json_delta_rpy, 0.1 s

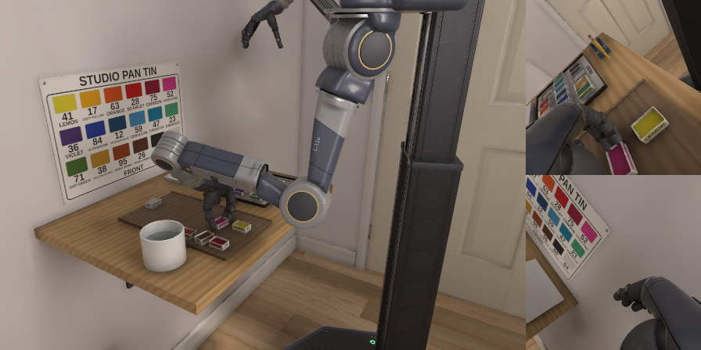R 366 -383 409, 0 0 -100, 100 0 0, 96, tips 15 -12 123, 21 106 124, 4 106 125, -13 107 122, -28 104 102. L 380 129 27, -1 -2 -100, 47 88 -2, 35, tips 16 -22 124, 23 -71 125, 6 -71 125, -10 -40 64, -21 -39 57. Base. Camera 117 965 495, 17 -91 -37, -98 -18 0

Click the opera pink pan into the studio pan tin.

{"left": {"position": {"x": 0.2, "y": -0.2, "z": 2.8}, "grip": 0.20, "thumb": {"thumb_x": 0.3, "thumb_y": -1.0, "thumb_z": -0.1}, "index": {"index_x": 0.3, "index_y": 2.5, "index_z": -0.9}, "middle": {"middle_x": -0.8, "middle_y": 2.2, "middle_z": 0.0}, "ring": {"ring_x": 0.0, "ring_y": 0.1, "ring_z": -1.3}, "little": {"little_x": 0.0, "little_y": -0.7, "little_z": -1.2}}}
